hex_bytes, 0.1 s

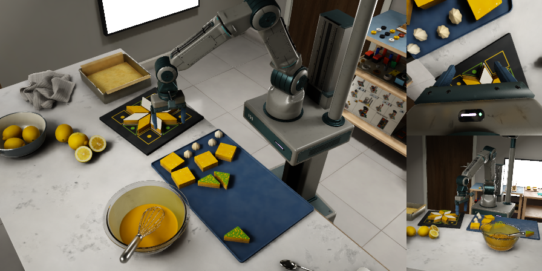R -118 921 1092, 0 100 0, -95 0 -32, 93. Base. Camera 1004, 0 67 74, 100 -1 0

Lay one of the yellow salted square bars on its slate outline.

9188278267FA80A8B5284800800800
